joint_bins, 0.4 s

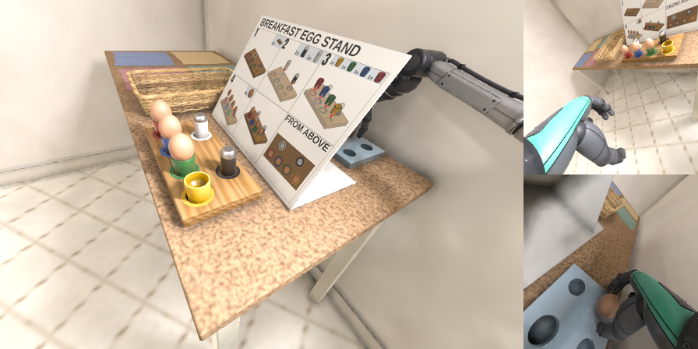R joints 117 63 -86 66 90 -62 -16, 700 -464 842, 3 -14 -99, 96 27 -1, 62, tips 15 9 124, 24 85 125, 6 85 125, -10 40 66, -22 39 60. L joints 136 104 -69 124 109 -92 7, 393 368 988, 1 -1 -100, -94 34 -1, 62, tips 15 -8 124, 24 -85 126, 6 -85 125, -10 -41 66, -22 -39 59. Torso joints 82. Base. Head -18 20. Camera 250 -29 1107, 71 -29 -65, -29 -95 11

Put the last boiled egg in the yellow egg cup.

128 128 128 128 128 128 128 138 128 132 128 128 124 128 128 124 128 128 128 128 128 128 128 128 128 128 128 128 128 128 166 128 128 128 128 128 128 128 128 128 128 128 128 128 128 128 128 128 128 128 128 128
